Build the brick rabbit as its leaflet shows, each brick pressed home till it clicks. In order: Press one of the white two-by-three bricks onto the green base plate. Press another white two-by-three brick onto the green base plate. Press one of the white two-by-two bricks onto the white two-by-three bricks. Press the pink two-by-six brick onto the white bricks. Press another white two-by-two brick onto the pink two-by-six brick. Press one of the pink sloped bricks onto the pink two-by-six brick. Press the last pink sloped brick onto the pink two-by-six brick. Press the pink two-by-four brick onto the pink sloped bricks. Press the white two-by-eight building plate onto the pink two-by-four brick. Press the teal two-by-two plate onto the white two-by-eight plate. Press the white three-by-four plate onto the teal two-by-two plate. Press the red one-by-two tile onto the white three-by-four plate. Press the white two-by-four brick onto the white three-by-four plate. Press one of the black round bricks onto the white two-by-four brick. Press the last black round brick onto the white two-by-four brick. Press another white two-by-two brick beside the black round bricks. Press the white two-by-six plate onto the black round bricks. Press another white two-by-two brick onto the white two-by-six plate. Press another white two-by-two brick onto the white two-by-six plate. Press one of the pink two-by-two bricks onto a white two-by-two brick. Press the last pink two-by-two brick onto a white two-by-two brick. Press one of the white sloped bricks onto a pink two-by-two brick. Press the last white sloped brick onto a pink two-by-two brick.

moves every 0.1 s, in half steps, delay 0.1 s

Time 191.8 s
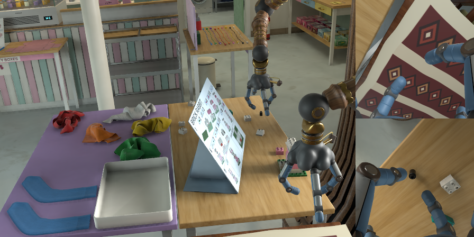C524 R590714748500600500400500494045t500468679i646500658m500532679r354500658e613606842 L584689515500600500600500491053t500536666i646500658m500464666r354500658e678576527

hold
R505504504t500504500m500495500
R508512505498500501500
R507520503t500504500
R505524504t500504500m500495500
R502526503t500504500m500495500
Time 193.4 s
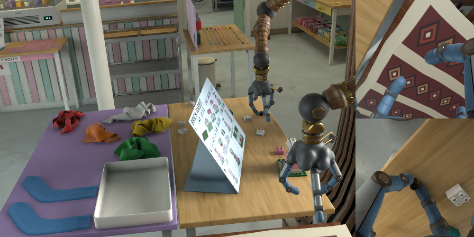C524 R591723749500600500400500494012t500483680i646500658m500515680r354500658e615610841 L584689515500600500600500491053t500536666i646500658m500464666r354500658e678576527

R501498502t500507495i494500505m500488492r506500505
R502484496500498500500t500508495i490500508m500488493r510500508
R503470486500496500500
R503464457500494500500i492500506r508500506e466502477
R506464429500492500500i492500506r508500506e452518455
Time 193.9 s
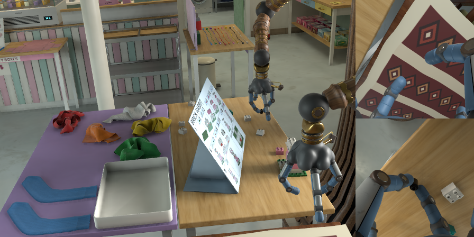C524 R591719746500600500400500492011t500484678i637500665m500514678r363500665e614609841 L584689515500600500600500491053t500536666i646500658m500464666r354500658e678576527

R508470409500490500500i492500505r508500505
R509476401500488500500i492500505r508500505
R509480401500488500500i493500504r507500504
R509482401500488500500i493500504r507500504
R509482401500488500500e454536411
